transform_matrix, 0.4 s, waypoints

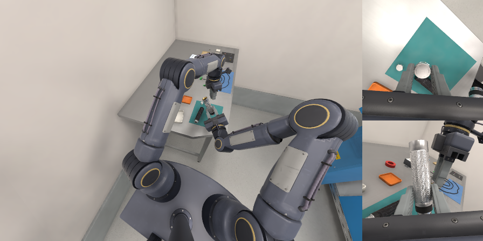R 498 82 137, 82 57 -9, 54 -69 48, 29. L 622 109 123, 0 -15 -99, -74 -66 10, 29. Camera 37 33 677, 49 25 -83, 46 -89 0
right matrix: -0.216 0.536 0.816 0.498 0.439 -0.693 0.572 0.082 0.872 0.481 -0.086 0.137; gripper: 0.029
left matrix: 0.672 -0.741 0.001 0.622 -0.732 -0.664 -0.152 0.109 0.113 0.102 -0.988 0.123; gripper: 0.029

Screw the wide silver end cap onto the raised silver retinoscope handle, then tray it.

right matrix: -0.216 0.536 0.816 0.498 0.438 -0.694 0.572 0.082 0.872 0.481 -0.085 0.137; gripper: 0.018
left matrix: 0.807 -0.591 -0.003 0.547 -0.520 -0.707 -0.480 0.151 0.282 0.389 -0.877 0.237; gripper: 0.018
